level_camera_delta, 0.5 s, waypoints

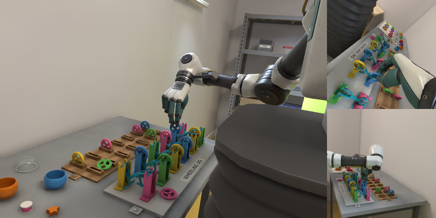R 69 259 805, -3 100 -7, -44 -7 -90, 2, tips 15 37 123, 24 54 125, 7 54 125, -10 43 56, -22 42 51. Base. Camera 359, 3 26 96, 100 -10 0

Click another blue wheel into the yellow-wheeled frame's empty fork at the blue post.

R500514500500500500507t500495500i500505500m500504500r500500500l500500500 B499500500
